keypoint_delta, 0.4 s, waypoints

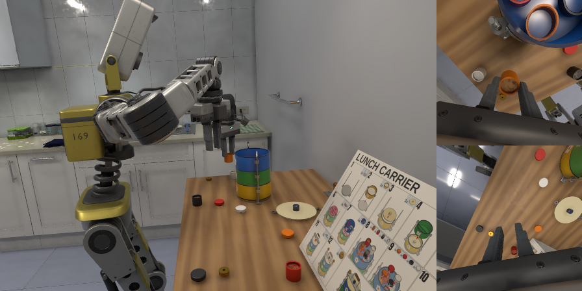R -26 204 841, 0 100 0, 69 0 72, 22. L 22 334 1228, 1 100 0, -69 0 -72, 34. Base. Camera 481, -1 24 97, 100 6 0

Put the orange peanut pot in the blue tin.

R500500500 L531416454508499505492499494
